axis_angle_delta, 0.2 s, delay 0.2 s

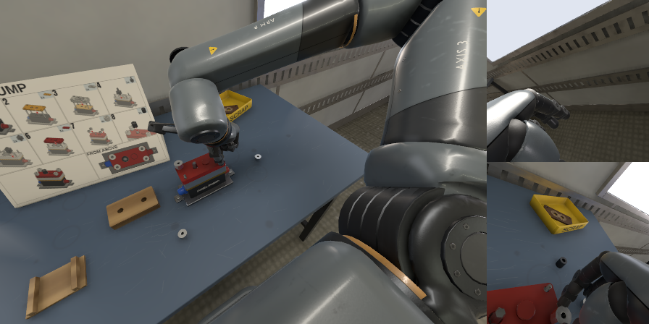R 431 -165 938, 0 1 -100, 71 -71 -1, 5, tips 13 31 123, 25 60 124, 6 44 68, -13 41 60. L 313 567 1011, 0 1 -100, -70 -71 -1, 96, tips 17 13 122, 29 -106 123, 6 -107 125, -18 -107 121. Base. Camera 117 -40 1285, 57 -35 -74, -52 -85 0

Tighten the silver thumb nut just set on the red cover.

right position: -0.2 0.2 0.0; rotation: -0.01 0.00 -1.00 53.2; gripper: 0.0; thumb: 0.8 1.8 -0.6; index: -0.1 -1.5 -0.6; middle: 0.0 0.0 -0.4; ring: 0.0 0.1 -0.3
left position: 0.0 -0.1 0.0
base: 0.0 0.0 0.0
